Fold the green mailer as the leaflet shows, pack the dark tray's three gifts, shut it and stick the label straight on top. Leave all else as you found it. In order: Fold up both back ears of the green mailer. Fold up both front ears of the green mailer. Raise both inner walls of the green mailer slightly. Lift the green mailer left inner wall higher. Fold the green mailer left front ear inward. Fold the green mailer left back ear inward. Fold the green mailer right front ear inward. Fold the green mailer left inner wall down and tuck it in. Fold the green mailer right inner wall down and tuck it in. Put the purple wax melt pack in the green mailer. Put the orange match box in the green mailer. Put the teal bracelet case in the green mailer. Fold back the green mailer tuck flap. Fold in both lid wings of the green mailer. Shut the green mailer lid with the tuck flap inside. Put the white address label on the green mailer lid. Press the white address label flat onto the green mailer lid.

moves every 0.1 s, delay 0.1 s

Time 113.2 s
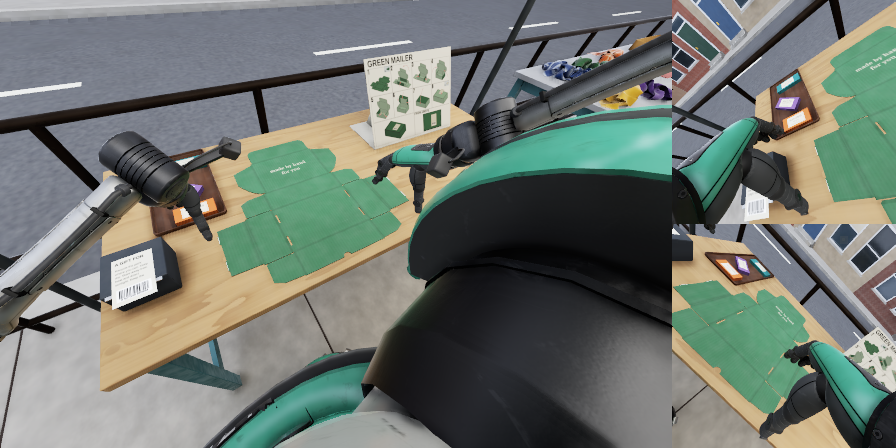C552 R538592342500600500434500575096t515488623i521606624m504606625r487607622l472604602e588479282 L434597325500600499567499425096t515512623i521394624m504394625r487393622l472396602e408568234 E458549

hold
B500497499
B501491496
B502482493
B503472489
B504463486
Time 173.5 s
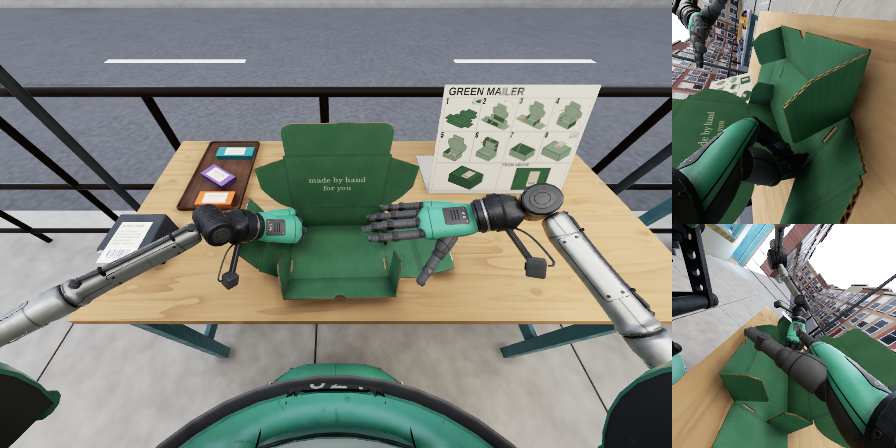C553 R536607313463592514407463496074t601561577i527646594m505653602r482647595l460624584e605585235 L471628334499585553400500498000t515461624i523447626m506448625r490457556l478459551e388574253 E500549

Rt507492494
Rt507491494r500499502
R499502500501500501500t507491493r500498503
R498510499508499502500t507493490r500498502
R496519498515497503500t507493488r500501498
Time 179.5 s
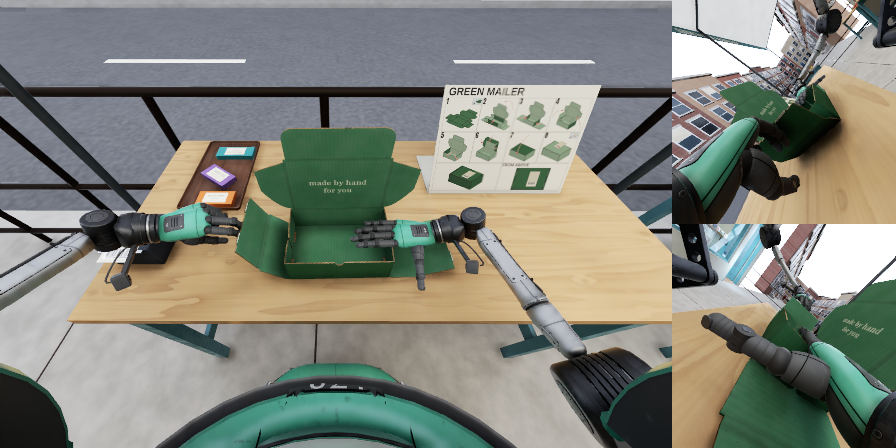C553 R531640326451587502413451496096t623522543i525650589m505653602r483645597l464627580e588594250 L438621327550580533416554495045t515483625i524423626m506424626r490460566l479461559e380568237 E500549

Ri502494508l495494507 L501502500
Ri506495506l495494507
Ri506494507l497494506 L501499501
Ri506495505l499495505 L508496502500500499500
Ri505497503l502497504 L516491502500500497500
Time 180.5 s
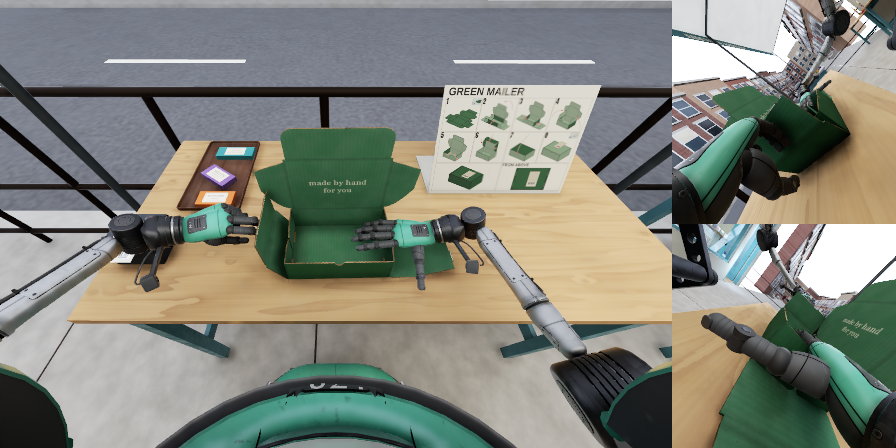C553 R531640327451587502413451497096t623522543i529645595m505653602r483645597l463623585e588594250 L450618328556576534420560495045t515483625i524423626m506424626r490460566l479461559e382572238 E500549

Ri495499501l495500499 L525493501500500495500
Ri499497504l495498502 L525495502500500496500
Ri504496506l495496504 L526496502500500496500i500498500
Ri506496505l495497503 L526500501i500497500
Ri506495506l497498503 L525504501
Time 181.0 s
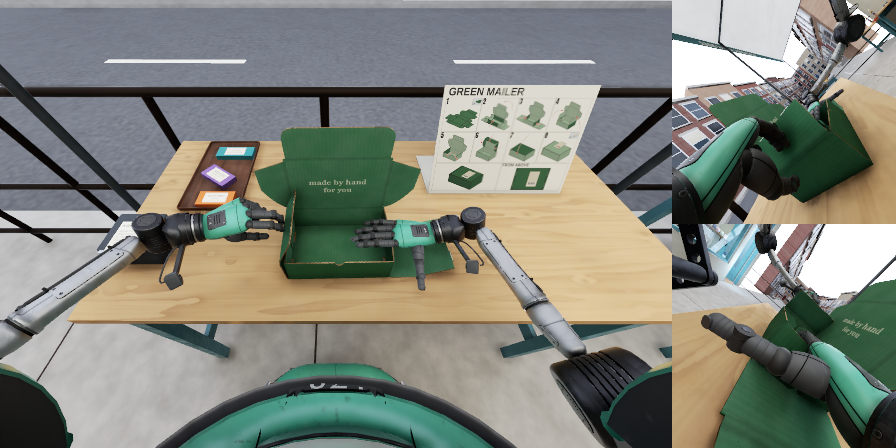C553 R531640326451587502413451497096t623522543i523646594m505653602r483645597l459624583e588594250 L463614328562571534426567495044t515483625i523425625m506423626r490460566l479461559e386576239 E500549

Ri506494506l500498503 L517503502i501497500
Ri505494506l505498503 L508502501i501497500
Ri502496504l506498504
Ri497500500l506498503 L500502501500500500500
Ri494504496l505498502 L500501501
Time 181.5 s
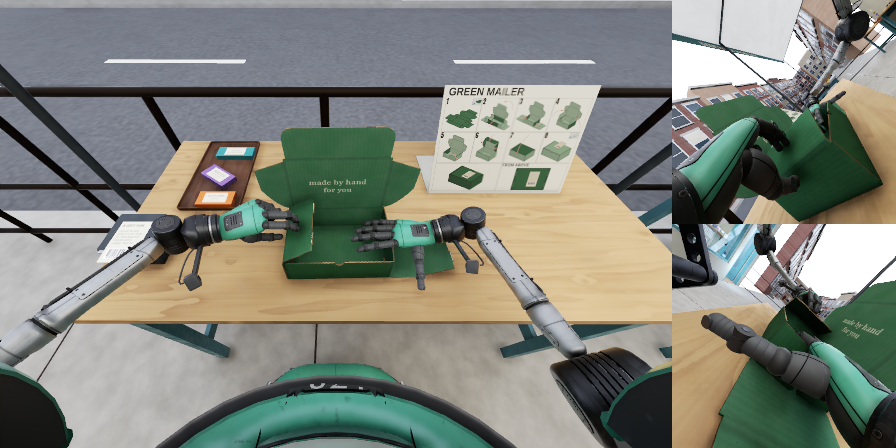C553 R531639327451587502413451496096t623522543i531639601m505653602r483645597l460623585e588594250 L470615328563570534427568495046t515483625i524423625m506423626r490460566l479461559e388579241 E500549

Ri494506494l502501499
Ri493506493l498501498 L502501501500500501500t500497500i500501501m500503500
Ri495504494l494501498 L506505502500500507500t500494500i500504501m500506500e495492507
Ri499501499l491499500 L511509503501499515500i500505500e491485514
Ri505497503l492498501 L510511503500499519500t500494500i500506500m500506500
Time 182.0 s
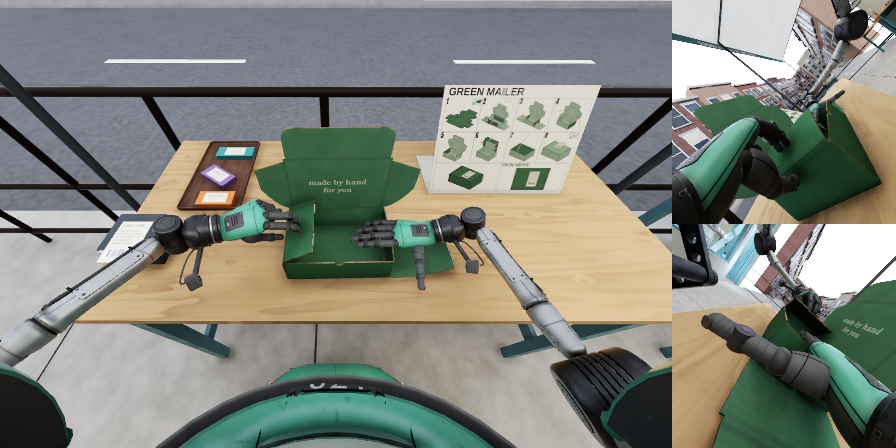C553 R531640327451587502413451497096t623522543i522647592m505653602r483645597l461624584e588594250 L471615328561572534425566496042t515481625i524423626m506426626r490460566l479461559e388578242 E500549

Ri510493509l495496503 L506512502499500519500t500500499i500507500m500506500
Ri509492509l501495505 L503513502499500519500t501500500i500501500m500506500
Ri509490510l507495506 L502513501499500518500t501495499i500503499m500503499
Ri504491509l509497505 L500512501499500514500t501491499i499503499m500503499r500500499l500500499
Ri498495505l509498504 L499510501499500509500r500499498l500500498
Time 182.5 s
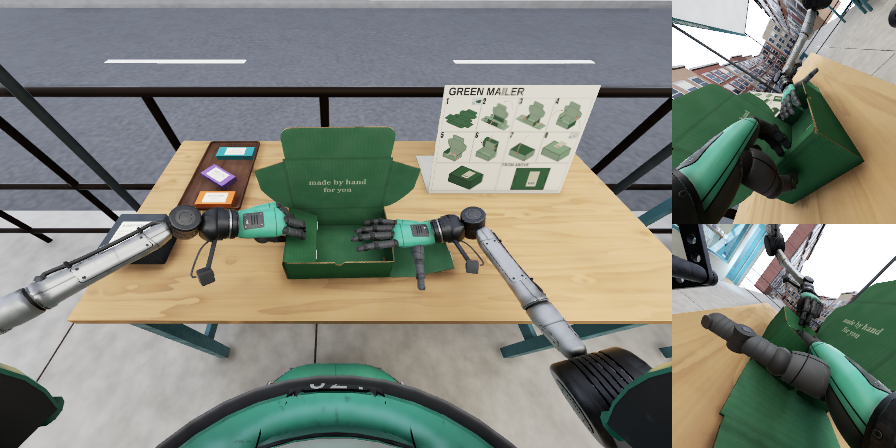C553 R531639327451587502413451497096t623522543i532641599m505653602r483645597l457620587e588594251 L472621329534588534407537495033t515478624i524428626m506433626r490460566l479461559e384569250 E500549

R500508497i491502499l509498503 L498508501499500505500m500503499
R500505497i491509491l505501500 L498506501r500499498
R500502498i491510488l499504496 L498505501t501496500i500503500m500505499
R500500498i492508490l490506492 L498505500t501496499i500504499l501500499
R500500498i496505492l491502496 L497505500501500500500t501495499i500505499m500505499r500500499
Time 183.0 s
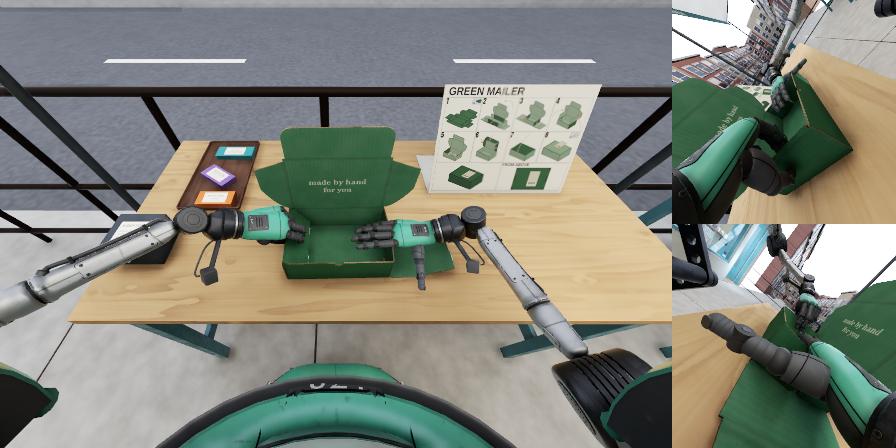C553 R531639326452587502413452497096t623522543i524644596m505653602r483645597l467622587e588594250 L471624328526591534404529495024t515471624i523432625m506434624r490459563l478461557e384568252 E500549

R500500499i503501498l491502496 L497506499t501493498i500504499m500506499
Ri510497504l492501496 L498505499501499500500t500493499r500500499l500499499
R501501500i509491511l495502496 L499504500t500493498i500504499m499507498r499500499
Ri509492509l500503496 Lt501493498i500505499m499508497r499500498l500499499
Ri507492508l507504495 Lt501491498i500506499m499509497l500500499
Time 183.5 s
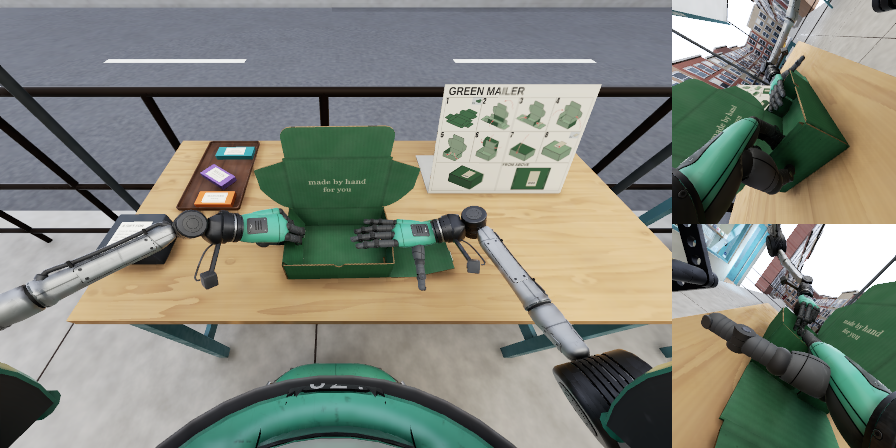C553 R531639326452587501413452497096t623522543i528645594m505653602r483645597l453624583e588594249 L470626328526590536404529495017t515467623i523435624m506436625r490459562l479460556e383568251 E500549

Ri503496505l508503497 Lt502491498m500510497
Ri496497504l505500501 Lt502489497i499506499l500500499
Ri490501500l500500501 Lt502488496r500499499
Ri490507493 Lt502487496i499506498m499510496
Ri491510488l499499501
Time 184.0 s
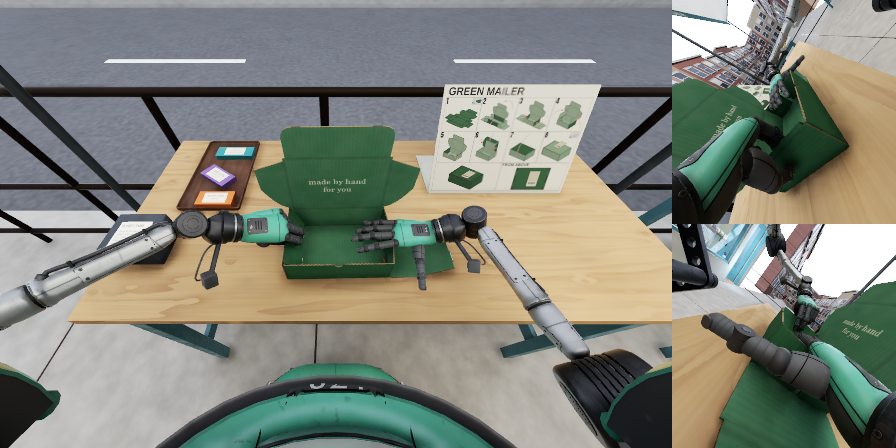C553 R531638326452587501413452497096t623522543i529638603m505653602r483645597l461626582e588594250 L470626328525590536404529495015t514467623i523437625m506437625r490459560l478460555e383568251 E500549

Ri493508490l500497503 L499503500t502486495i499507497m499512495r500500499l501500499
Ri498504495 Lt503485495i499508498m500512495
Ri506503495l500498502 L499506500t503484494r500499498l500499498
Ri511503495 L499509500i499508498m500513495r500499498l500499498
Ri511503495 L499512500t503486496i499507498m499512496r500499498
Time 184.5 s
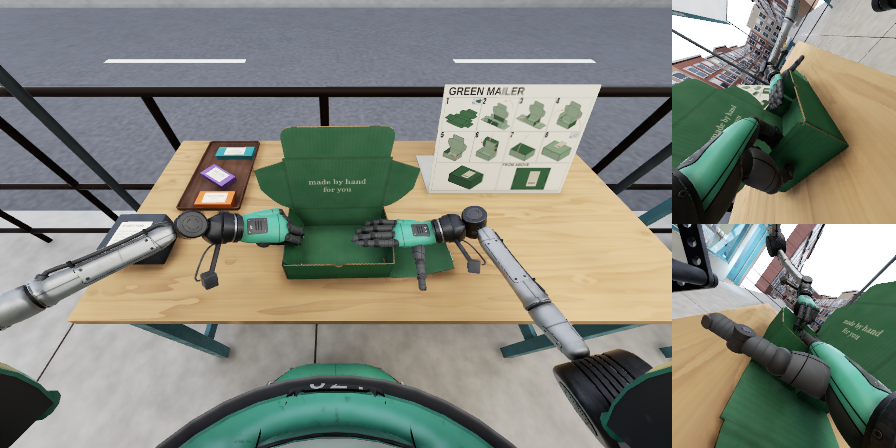C553 R531639326452587501413452497096t623522543i521648591m505653602r483645597l460623585e588594249 L470626328525590536404529495014t514466622i523437624m506437624r490458559l478459553e383568251 E500549

Ri511503495 L500515500t503489497m499511496r500499498
Ri508502495 L500516500t503489497i500505499m500508497l500500499
Ri502499501 L500516500i500504499
Ri492494509 L499517500t503489497
Ri488492511 L499519500t503490497
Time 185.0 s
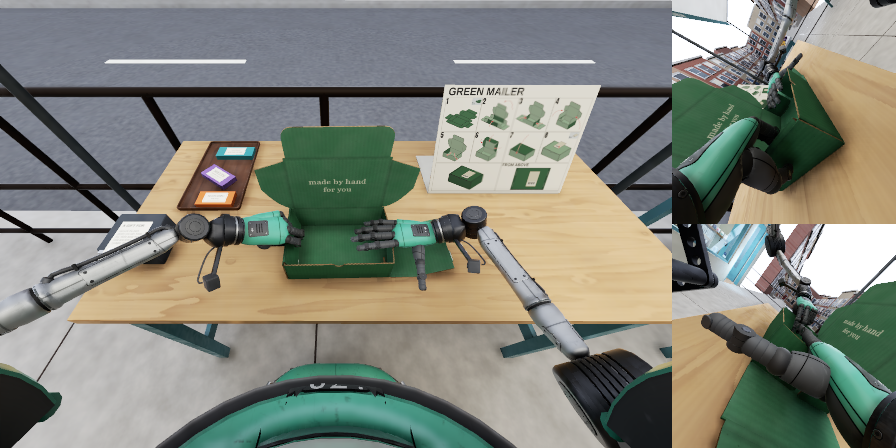C553 R531639326452588501413452497096t623522543i536650586m505653602r483645597l460623585e588594250 L470628329526589537405529495012t513465622i523439624m506438624r490456556l478459551e384570251 E500549

Ri489491511 L499520500m499507498
Ri489491509 L500522500
Ri493495506
Ri499497504 Lm500505498
Ri508501500
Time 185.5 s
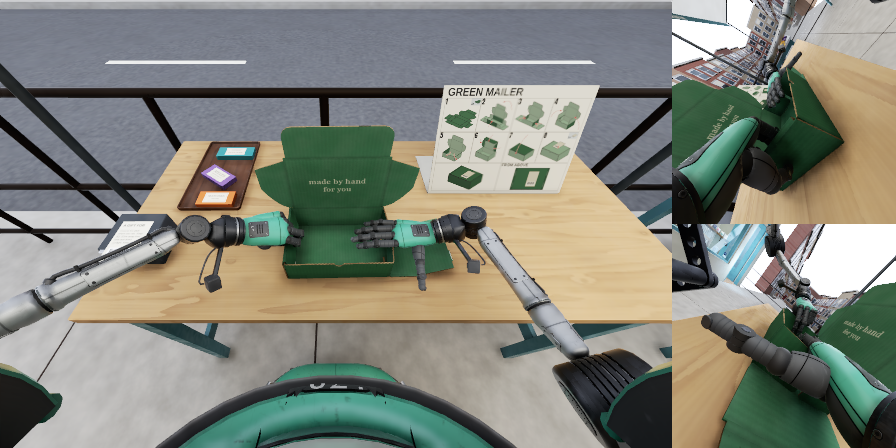C553 R531639326452587501413452497096t623522543i519638602m505653602r483645597l460623585e588594251 L470629330525589539404529496009t513465622i523441623m506441624r490455557l478459551e384570251 E500549

Ri511507492
Ri511508490 Lt504490497i500499500
Ri511507490
Ri507506490
Ri501503495
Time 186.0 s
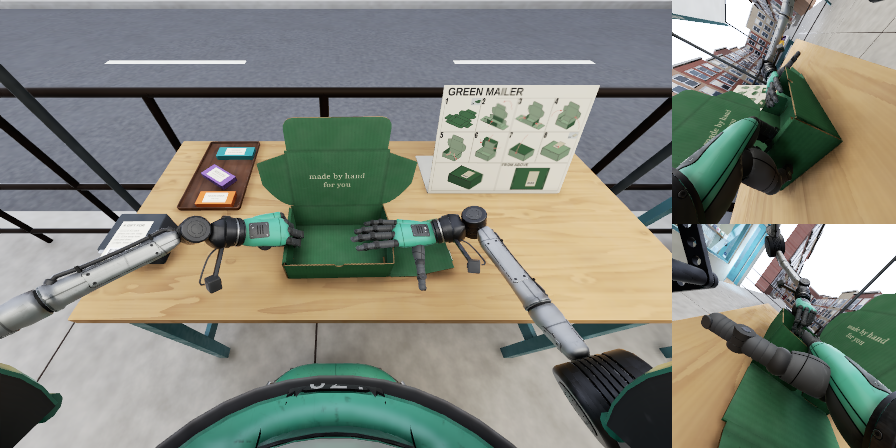C553 R531638326452587501413452497096t623522543i532646593m505653602r483645597l460623585e588594250 L470629329525589539404529496009t512466622i523441623m506443623r490455557l478459551e384570251 E500549

Ri491499503 Lt504491498
Ri489498505 L499519500m500501500
Ri489497505 L499520500
Ri489493509 L499521500
Ri493491510 L499522500
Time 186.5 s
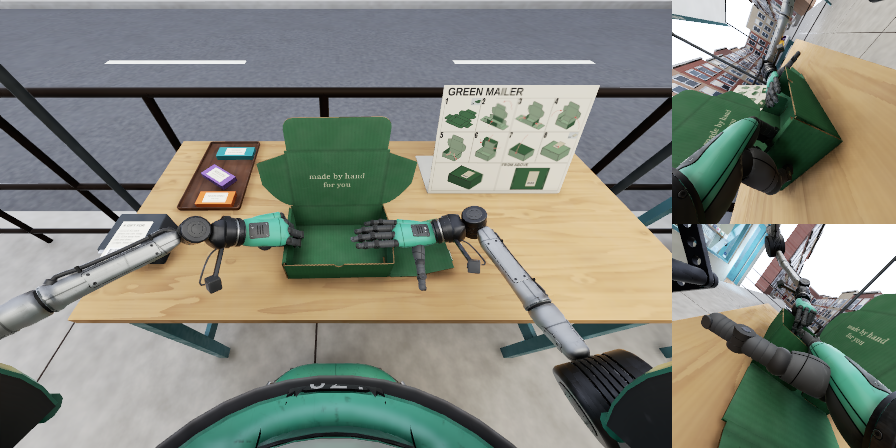C553 R531638326452587501413452497096t623522543i525647593m505653602r483645597l460623585e588594250 L470629329525589539404529496009t512466622i523441623m506443623r490455557l478459551e384570251 E500549

Ri500491510
Ri510497503
Ri511504496
Ri511503495
Ri509503495
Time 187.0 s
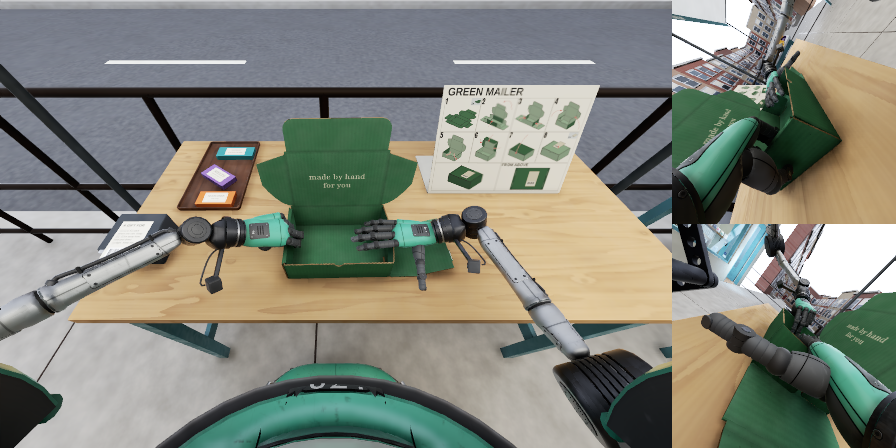C553 R531638326452588501413452497096t623522543i527639602m505653602r483645597l460623585e588594250 L470629329525589539404529496009t512466622i523441623m506443623r490455557l478459551e384571251 E500549

Ri505503495
R499500502i499506492 Lt503493498r500501499
R501485501i490506493 L499517500t501497499r500501500
R504469500i490502498 L499514500t500501500m500499500r500500501
R514462500501501500500i493499503 L499510501t500501500i500498500
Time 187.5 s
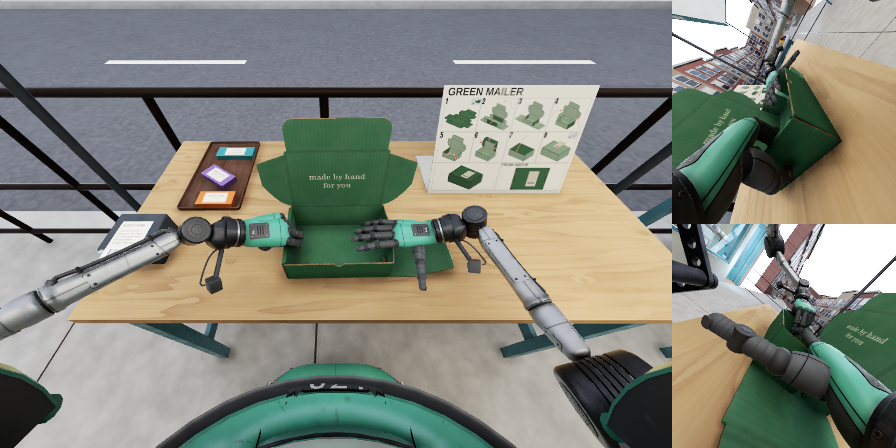C553 R531636325452587501413452497096t623522543i531646592m505653602r483645597l460623585e589594250 L470629329525589539404529496010t512467622i523441623m506443623r490455557l478459551e384570251 E500549

R524466499502502500500i500497505 L499507501t500502500i500497500m500498500
R532470499503503500500i502497504 L499503501t500502500i500497500m500497500
R535473499503503500500 L500499501497500500500t501505501i500494501m500493501r500501501l500500501e499496504
R536474498503504500500i501499501 L501492501498500506500t502512502i501487502m500485502r500503504
R536474498504504500500 L501485501498501512500t502518502i501481502m500480502l501502505
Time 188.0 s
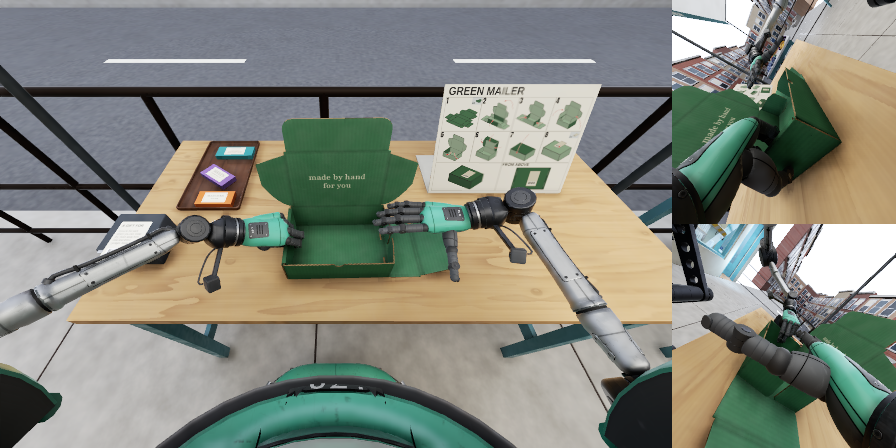C553 R544619324452588507412452498096t623522543i526644596m505653602r483645597l460623585e598589243 L470629328525590536404528495017t512470623i523437623m506439623r490455558l478459551e384569250 E500549

R536474497504503500500 L501479500498500515500t502520501i501479501m500478501r500503506l501501503
R536474497503503500500e517485490 L501477499499500515500t501520500i500480500m500480500r500502503l501502504
R536474497503503499500 L500472500t501519500i500484500m500481500r500502503l501501503
R535475498503503499500 L499470500500500502500t500516500i500486500m500484500r500500502
R523484498502502500500 L498479500t500511500i500493501r500500502l500500502
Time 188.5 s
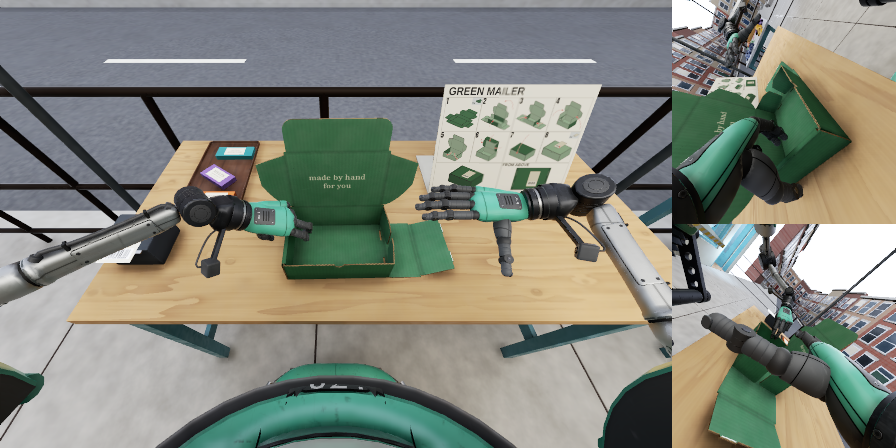C553 R563605323453587516412453501096t623522543i527644597m505653602r483645597l460623585e607582237 L470619328505594534400507495075t515498625i524407626m506408625r490459564l479461557e383564256 E500549

R509494499501501500500 L500491500i500495500m500495500r500500501
R501500500 L500499500499500499500l500500501
Ll500500501
hold
hold
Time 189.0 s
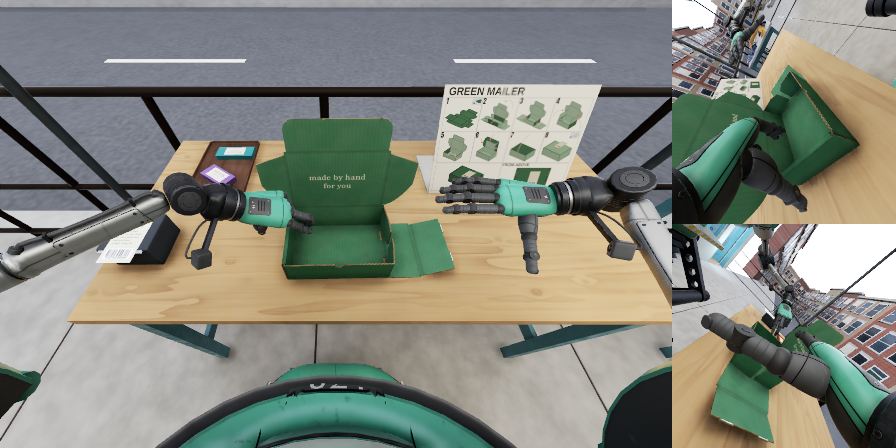C553 R569601322454587519412453502096t623522543i527644597m505653602r483645597l460623585e609581235 L470613328506594534400509495096t515509624i524398626m506398626r490460566l479461559e382562256 E500549

Rt497494512i500496505m500498502r500499501
Rt483480540i499487514m501489511r500483514l501494506
Rt458470560i498472523m501473519r503431520l505462520
Rt430472561i498471520m502469518r507402489l515426504
Rt414484542m501470512r507419453l517426472
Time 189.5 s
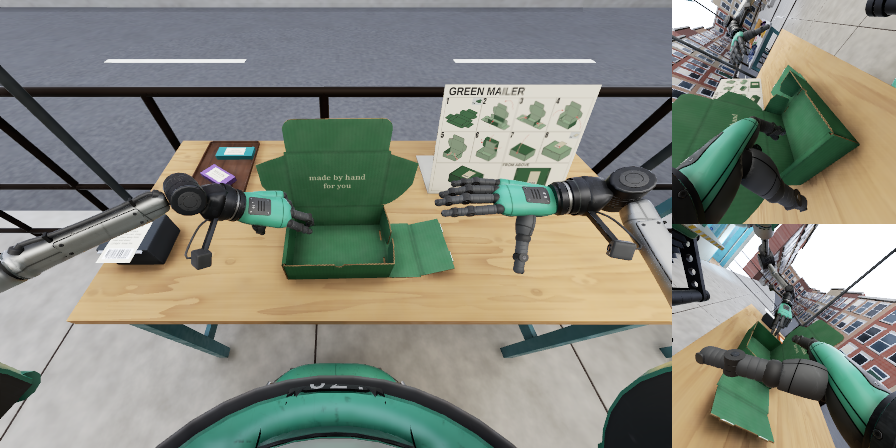C553 R569601323454587518412453502096t607503581i526631610m505641613r483621614l461612594e609581235 L469613328506594534400509495096t515509624i524398626m506398626r490460566l478461559e382562256 E500549

Ri499487506m501481506r505463450l508454460
Rm500487502l505488470
Rm500493501r500500493l504500491
Rt492501500l502501495
hold
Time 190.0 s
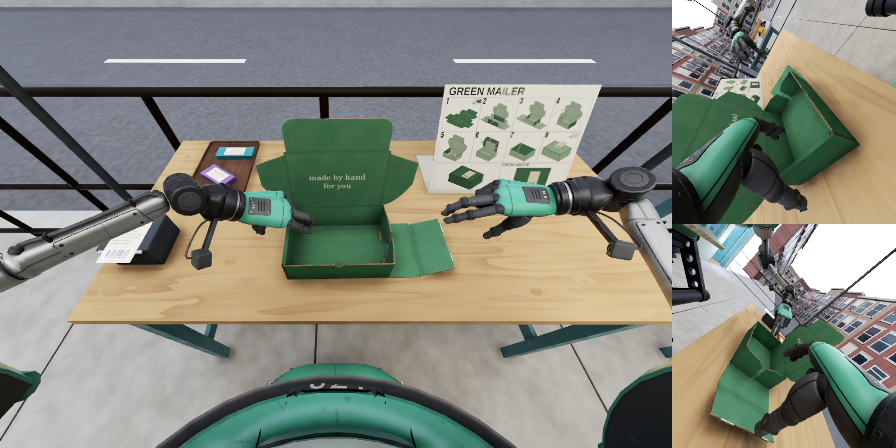C553 R569601323454587518412453502096t521487623i524606624m506608625r490540567l478538563e609581235 L469613328506594534400509495096t515509624i524398626m506398626r490460566l478461559e382562256 E500549

hold
Rl500500499
hold
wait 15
R502505502501500501500t500511502i500491501m500494500 L507498501497496500500
R503510503502501502500t500516502i500485501m500489500 L514496501493492500500
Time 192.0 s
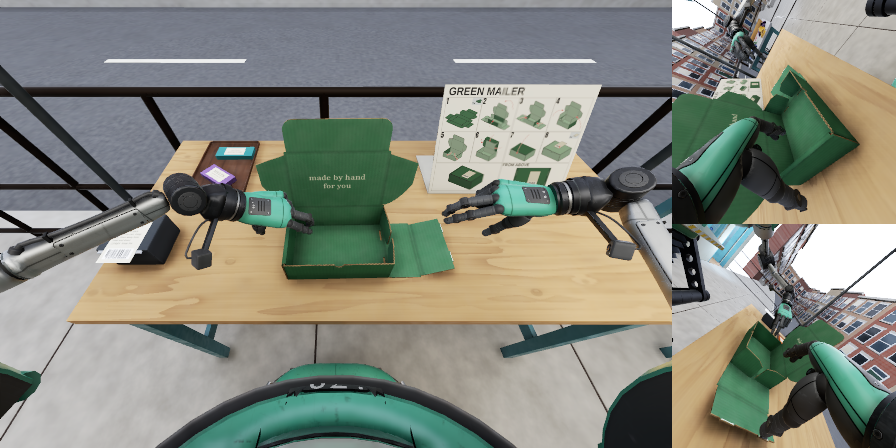C553 R569601322454587518412453502096t515488623i524606624m506606625r490540566l479539560e609581235 L469613328506594534400509495096t515509624i524398626m506398626r490460566l478461559e382562256 E500549

R505513504502502503500t500516501i500486501m500488500 L517495501491490500500
R505513504502502503500t500511500i500488500m500488500 L517496500491490500500
R505513504503502502500t500510500i500488500m500488500 L517496500491491499500
R504512504503502502500t500512500i500489500m500488500 L516496500491491499500
R505512504502502503500t500513500i500488500m500488500 L516497501491491500500
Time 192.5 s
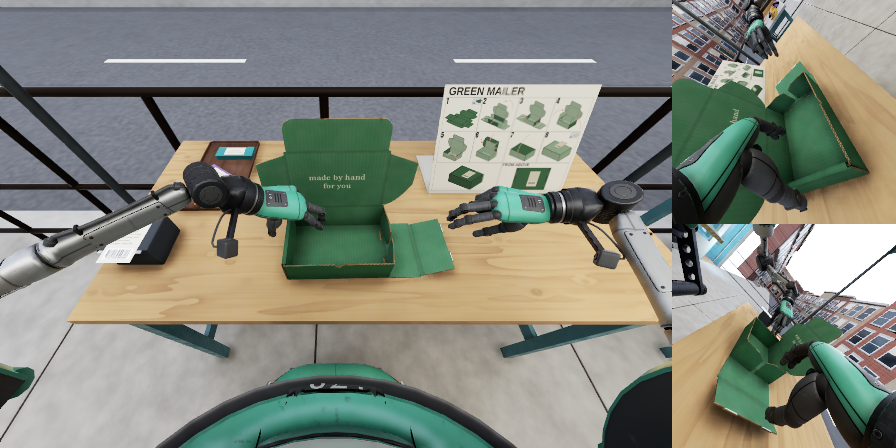C553 R571607325451584523414449502065t515508625i524585626m506589625r490540566l479539560e607583235 L477611328502598521403507478096t515509624i524398626m506398626r490460566l478461559e387566262 E500549

R505512505502502503500t500510500i500488500m500488500 L517499501491490500500
R505513505502502502500t500508500i500495500m500488500 L517503501491490499500
R504513504502502502500t500502500i500495500m500495500 L516508501492491499500
R504513504502502502500t500503500i500498500m500496500 L513516500493493500500
R504513504503501502500t500506499i500495499m500497499r500500499l500500499 L509524500495495500500
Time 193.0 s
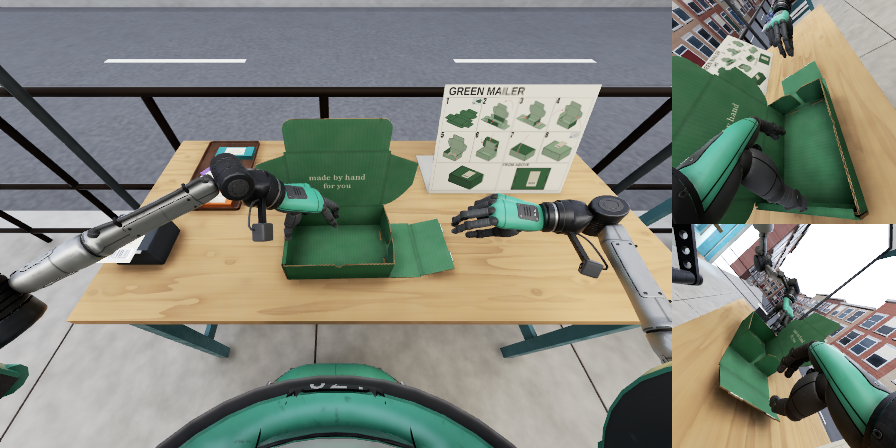C553 R573613327448581528417445503035t515522625i524572626m506572626r490540566l479539560e604586236 L486613328501600505408503461096t515509624i524398626m506398626r490460566l478461559e395570269 E500549

R504513503502501502500t500502500i500499500m500498500r500501500 L504529500
R503512503502501502500r500501500 L501531500
R503513502r500500501l501500500 L500531499500500500500
R502513502501501501500t500499500 L500529499
R502514501 L500518500
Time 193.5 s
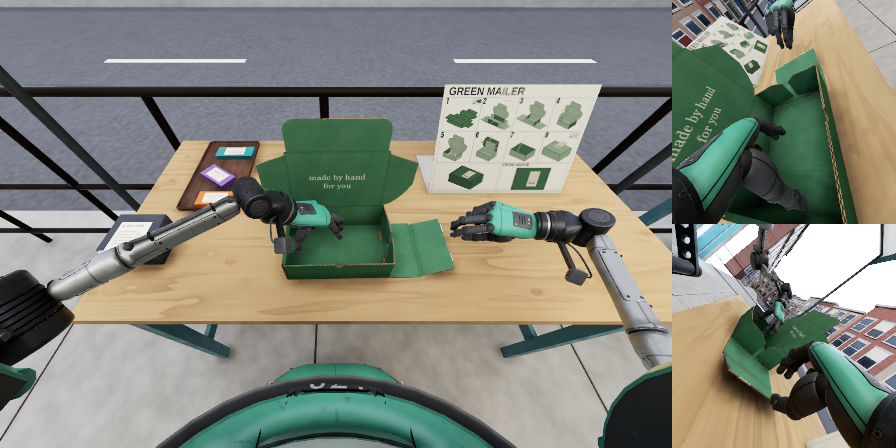C553 R575620329445578532419442503030t515524625i524569626m506570625r490541566l478539559e601588238 L488627328501600500410501457096t515509624i524398626m506398626r490460566l478461559e399576268 E500549

R501514501501501500500
R501513500 L500500500
R500512500
R500508500
hold
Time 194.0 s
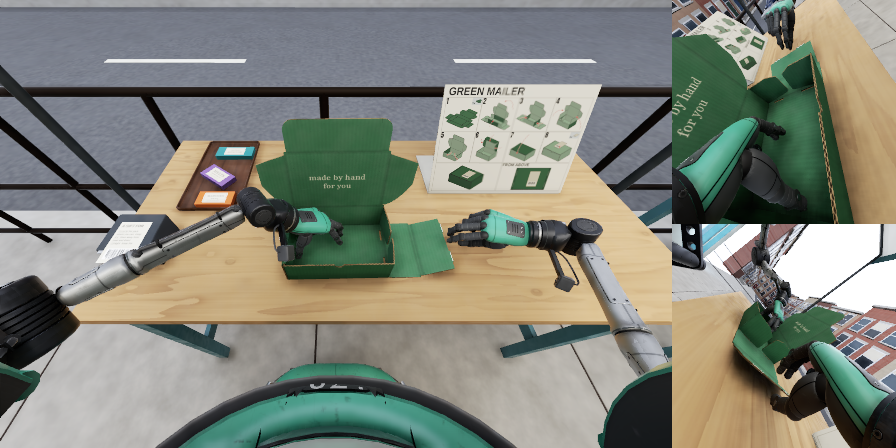C553 R576627329445577533419441503031t515524625i524569626m506570625r490540567l479539559e599590239 L488632328501600500410501457096t515509624i524398626m506398626r490460566l478461559e400577267 E500549

R500500500
hold
R499500500t500504500i500497500m500497500 L500500500
R495502500t500506500i500494500m500495500 L500504500
R489504500m500495500 L500509500
R486505499t500505500i500494500m500495500 L500511500
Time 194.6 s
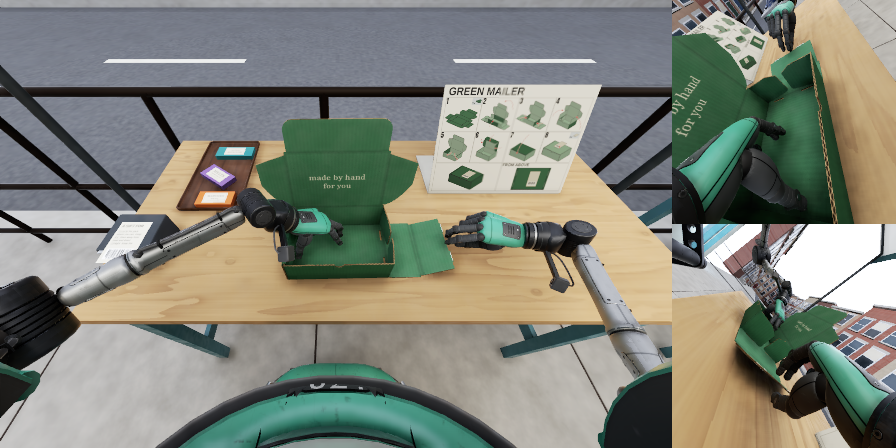C553 R574629330446577533419441503023t515528625i524565626m506566626r490540567l479539559e598590239 L488633328501600500410501457096t515509624i524398626m506398626r490460566l478461559e400577267 E500549

R486505499t500505500i500494500m500495500 L500511500
R487505500t500505500i500494500m500494500 L500510500
R488504500t500505500i500494500m500494500 L499512499
R492503500t500505500i500494500m500494500 L499512499e500500501
Rt500505500i500494500m500494500e502499499 Lm500497501
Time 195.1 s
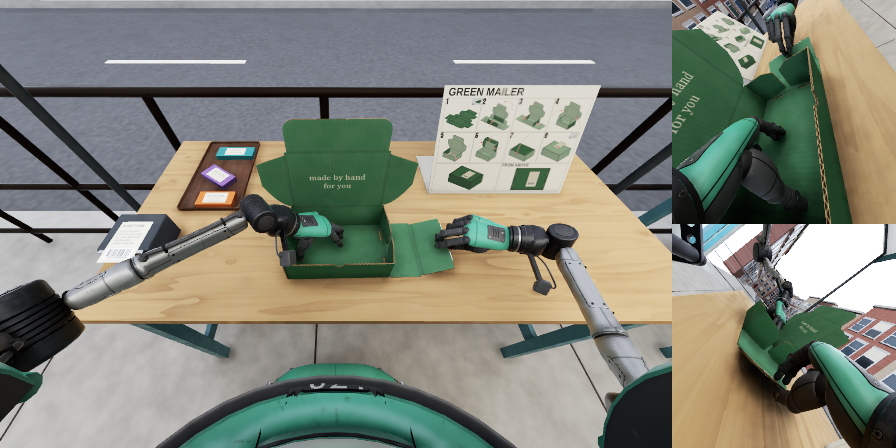C553 R568631330446577533419441503008t515535625i524557626m506558626r490540567l479539559e596592239 L489636329502600501410502457096t514510623i524398626m506400625r490460566l478461559e401579267 E500549

R499501502t500500499i500499499m500494499 Lt501498501
Rt500506498i499496498m500498499r500500499 Lt501497501m500496501
Rt501515495i498493497m500496497r500500497l500500499 Lm500495501
Rt502522492i497489496m499494496l500500497 Lt501496501
Rt502523491i497488495m499491495r500500497 Lm500495501
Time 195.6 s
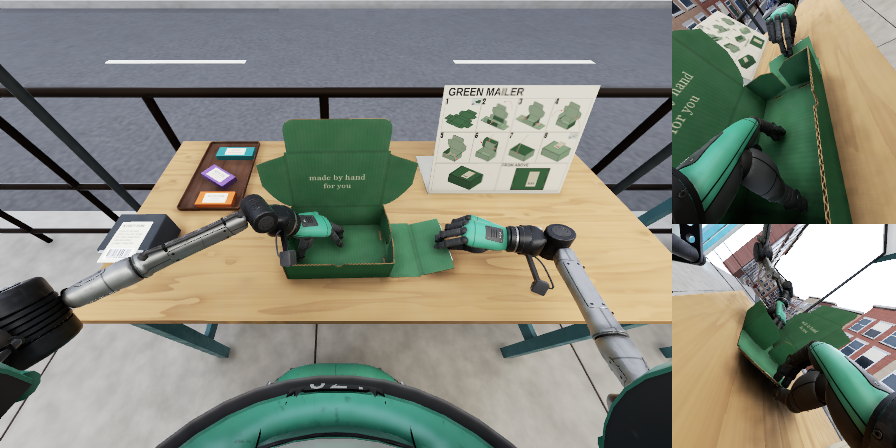C553 R567631330445577534419441503003t515536624i524555626m506554625r490540565l479539559e596592239 L489636329502600501410502457096t515510624i524398626m506400625r490460566l478461559e400578268 E500549

R499499501t502521492i497487495r500500497l501501497 Lm500494501
R496489502499500494500r500500497
R492477502499500489500r500500497l501501498 Lt502496501
R488470501500500486500t502519493r500500497l500500498 Lm499493501
R485469501500500486500
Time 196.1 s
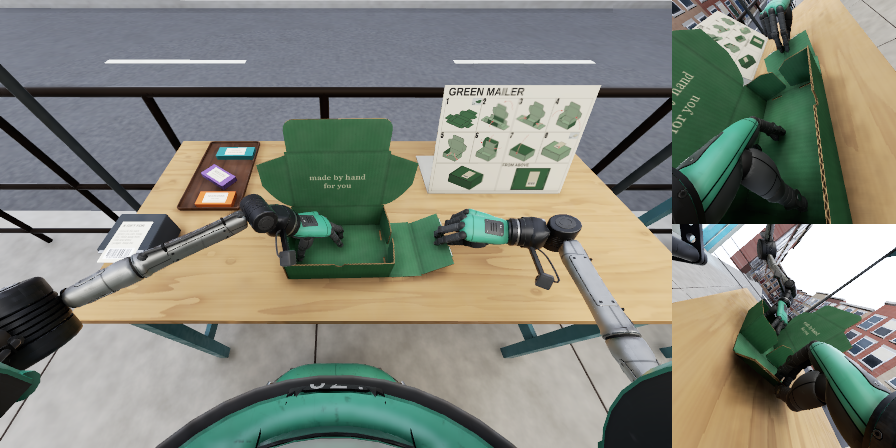C553 R565625330452582533414449503000t515539624i523554626m506553624r490540561l479540555e598591237 L489636329502600501410502457096t515509624i524398626m507399625r490460566l478461559e400578268 E500549

R481470501499501487500t502518493r500501497l500500498 Lt502495501
R479471501499501487500
R476474501500500487500 Lm499493500
R474476501500500487500r499501499l500501499 Lm499492500
R472478501500500487500
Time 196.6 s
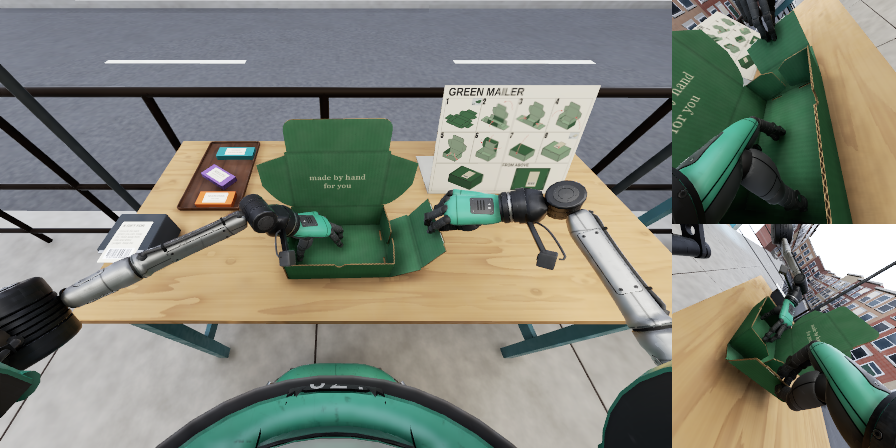C553 R555612330474591532404471504000t514540624i523553625m506553625r490541557l479540552e605585236 L489636329502600502410502457096t515509623i524398626m507399625r490460566l478461559e400578268 E500549

R470481501499500487500 L499512499
R469485501499500487500i498490496m499490495r500501499l500501499 Lm499492500
R468489501500500487500
R466492501500500487500 Lm499491500
R465495501499500488500 Lt501495501
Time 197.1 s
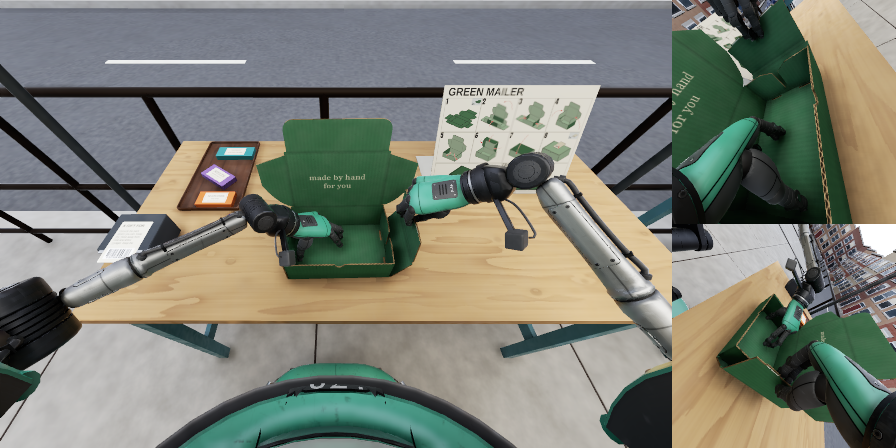C553 R540604329497595532400496504000t514540624i523552625m505554625r490542556l478542551e606582247 L488636329502600502410502457096t515509623i524398626m506398625r490460566l478461559e400578268 E500549

R465499501499500488500
R467502501500500488500 Lm499495500
R479502502m500489493r500501499 Lm499498500
R492501502500500498500
Lm500502501
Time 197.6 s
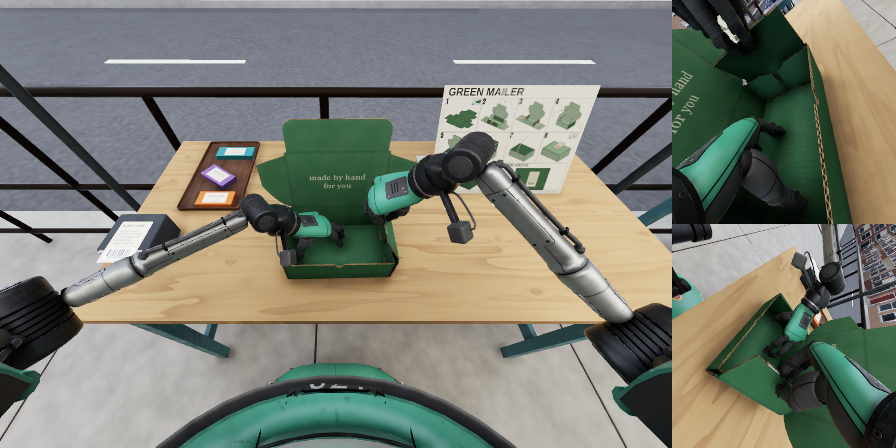C553 R526603329514594531401514504000t514540623i523552625m505554625r490543556l478542551e597583261 L489636329501600501410502457096t515509623i524398626m506392625r490460566l478461559e401578268 E500549

Lm500503501
R502502502t503512495i499493497m501491495 Lm500504501
R510502502500500504500t501504498i500498499m500497498 Lm500505501
R518501502500500507500t500499500i500501500m499500500 Lm500506501
R523500502500500510500t500499500m499501500 Li500500499m500507501
